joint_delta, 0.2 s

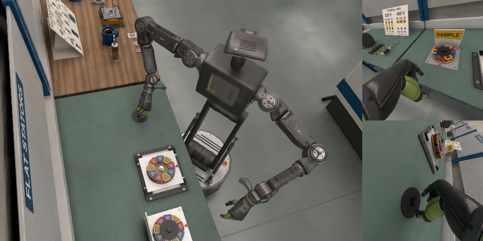R joints 27 95 -94 127 -50 -29 76, 268 -376 37, 38 -33 -86, 65 76 -1, 26, tips 15 18 124, 15 75 126, 7 44 74, -10 41 66, -21 39 60. L joints 49 76 -67 102 74 -32 43, 495 330 143, 5 -42 -90, -99 -10 0, 29, tips 15 -16 125, 15 -77 125, 6 -43 74, -10 -40 66, -21 -39 60. Torso joints 467. Base. Camera 1048 243 1551, -50 -22 -84, -57 81 12

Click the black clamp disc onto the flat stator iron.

R494477492479483489512501t500500500i500500500m500500500r500500499l500500499 L500500500500500500500499t500500500i500500500m500500500r500500500l500500500 B500500500
